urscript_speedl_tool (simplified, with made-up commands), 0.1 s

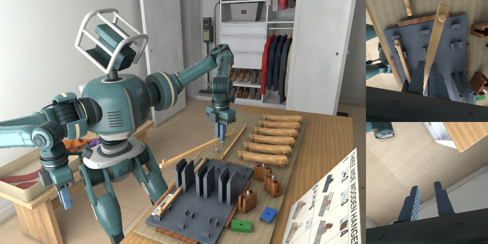R -360 508 651, 0 100 -1, 63 -1 -78, 26. L 120 504 999, 0 100 -1, 63 0 -78, 11. Base. Camera 678, -2 40 92, 100 6 0

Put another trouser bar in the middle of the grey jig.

right: speedl(in_tool([0.000, 0.000, 0.000, 0.00, 0.00, 0.00]), a=5)
right: rq_move(195)
left: speedl(in_tool([-0.025, 0.009, 0.006, 0.00, 0.01, -0.17]), a=5)
left: rq_move(255)
set_base([0.000, 0.000, 0.00])
